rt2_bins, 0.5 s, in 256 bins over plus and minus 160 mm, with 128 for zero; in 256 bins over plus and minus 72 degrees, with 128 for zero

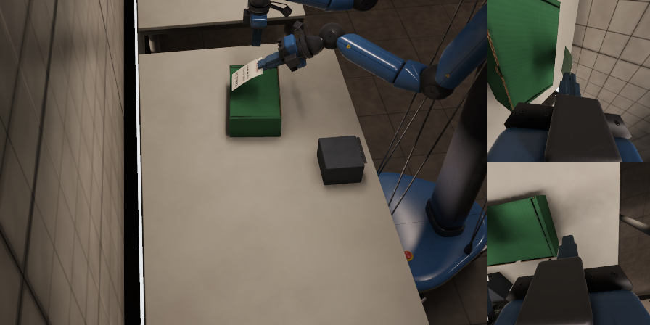R 603 -257 1034, 5 -1 -100, -14 -99 0, 0. L 614 -87 1081, 87 -13 -47, 46 -7 88, 0. Base. Camera 889 1336 2299, -10 -65 -75, -99 15 0

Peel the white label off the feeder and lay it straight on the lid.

0 128 128 128 128 128 128 255 128 128 128 128 128 128 255 128 128 128
